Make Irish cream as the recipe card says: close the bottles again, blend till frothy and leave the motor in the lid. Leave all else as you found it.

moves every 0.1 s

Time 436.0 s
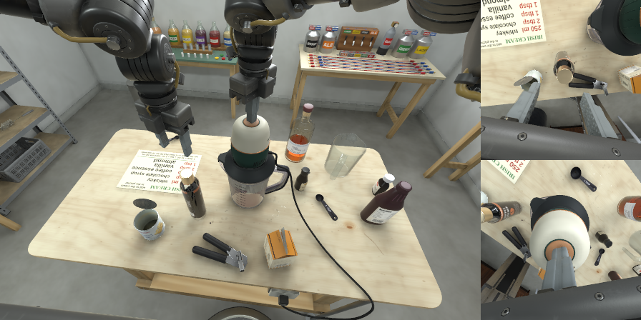C548 R509584354500600500567500575000e551502305 L463592336500600499589499455060e408504314 E505549

hold
hold
R500501499
R500495499
R500482499
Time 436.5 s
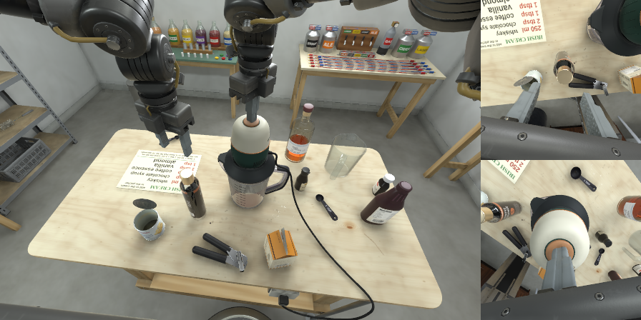C548 R509583354500600500567500575000e551501304 L463592336500600499589499455060e408504313 E505549

R502470498500500500519
R509464487
R518465475499501500540
R527465465499501500540
R533465462498501501540
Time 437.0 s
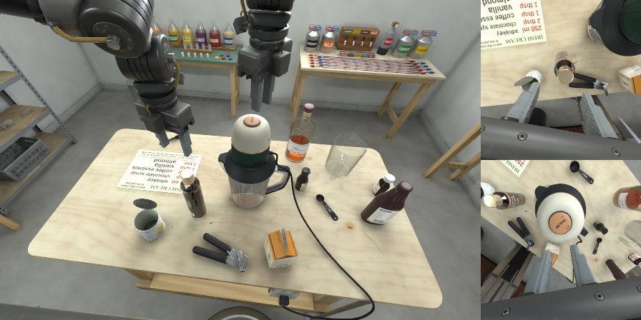C548 R516567346500600500567500574035e559489296 L463592336501600499589499455060e408504313 E505549

R535467461499500500540
R533472464499500500530
R525480472500499499500
R516487481501499500500
R507494491
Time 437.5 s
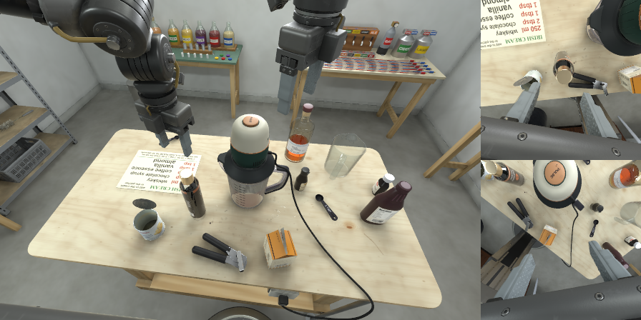C548 R529554330499600500566500575080e577479286 L463592336500600499589499455060e408504314 E505549

hold
R500501500
hold
hold
hold
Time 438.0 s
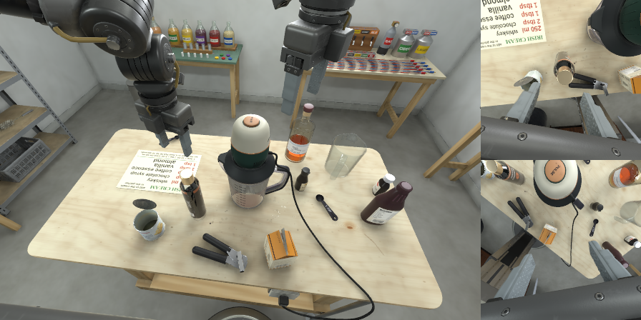C549 R530554329499600500566500575080e578478285 L463592336501600499589499455060e408504313 E505549

hold
hold
hold
hold
hold
